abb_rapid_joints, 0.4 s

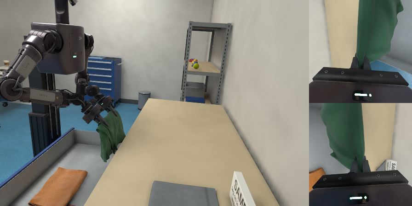R joints -7 54 -66 127 45 -45 -55, 359 -149 929, 72 10 -69, 69 0 72, 10. L joints -14 16 -62 114 63 -41 -94, 360 16 929, 72 -7 -69, -69 0 -72, 10. Torso joints 867. Base. Camera 760 -1202 1417, -12 95 -29, 99 14 6
T_ROB_R: MoveAbsJ [-7.0,54.2,-65.8,126.6,45.2,-44.9,-55.1], vmax, fine, tool0;
T_ROB_R: g_MoveTo 10.1;
T_ROB_L: MoveAbsJ [-14.3,15.6,-62.5,114.0,62.8,-40.7,-94.0], vmax, fine, tool0;
T_ROB_L: g_MoveTo 9.8;
Set_torso [866.5];
Set_base [0.0,0.0,0.0];

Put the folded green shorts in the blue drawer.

T_ROB_R: MoveAbsJ [-5.8,52.4,-64.2,121.0,37.4,-45.0,-48.3], vmax, fine, tool0;
T_ROB_R: g_MoveTo 5.4;
T_ROB_L: MoveAbsJ [-13.7,15.7,-59.8,109.2,55.9,-42.5,-87.0], vmax, fine, tool0;
T_ROB_L: g_MoveTo 5.7;
Set_base [0.0,-0.1,0.0];
